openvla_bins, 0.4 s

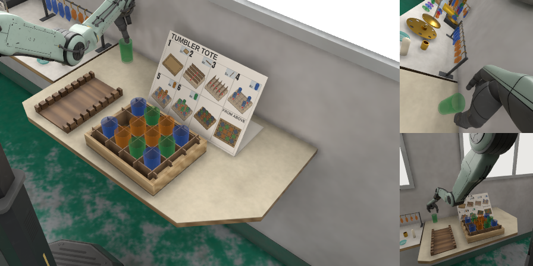R -312 -408 1806, 11 64 76, -38 -67 63, 46, tips 20 11 148, 19 101 150, 8 53 90, -14 48 80. Base. Camera 1160, 3 -70 -72

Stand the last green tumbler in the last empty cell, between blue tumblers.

131 134 137 127 128 126 102 128 128 128 128 128 128 128 128 128 128 128 128 128 128 128
